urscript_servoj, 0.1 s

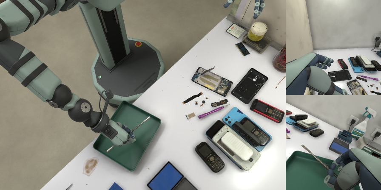R joints 145 60 -1 104 -1 -3 -38, 524 -365 61, 13 41 -90, 99 -14 8, 0, tips 15 30 90, 16 43 92, 5 36 57, -9 35 51. L joints 140 59 47 121 29 7 4, 532 154 240, 19 -73 -66, -97 -26 1, 81, tips 13 10 103, 18 -89 104, 3 -89 105, -11 -90 102. Torso joints 623. Camera 725 -434 803, -34 25 -91, 70 71 -7
servoj([2.5235, 1.0479, -0.0203, 1.8139, -0.0160, -0.0452, -0.6584]) # right
rq_move(255) # right
set_thumb([0.015, 0.030, 0.090]) # right
set_index([0.016, 0.043, 0.092]) # right
set_middle([0.005, 0.036, 0.057]) # right
set_ring([-0.009, 0.035, 0.051]) # right
servoj([2.4501, 1.0339, 0.8273, 2.1096, 0.5049, 0.1280, 0.0652]) # left
rq_move(0) # left
set_thumb([0.013, 0.010, 0.103]) # left
set_index([0.018, -0.089, 0.104]) # left
set_middle([0.003, -0.089, 0.105]) # left
set_ring([-0.011, -0.090, 0.102]) # left
set_torso([0.623])

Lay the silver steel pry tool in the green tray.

servoj([2.5001, 1.0446, -0.0069, 1.8092, -0.0240, -0.0381, -0.6579]) # right
set_thumb([0.016, 0.033, 0.089]) # right
set_index([0.017, 0.040, 0.090]) # right
set_middle([0.005, 0.036, 0.058]) # right
set_ring([-0.009, 0.034, 0.051]) # right
servoj([2.4493, 1.0331, 0.8274, 2.1084, 0.5043, 0.1276, 0.0650]) # left
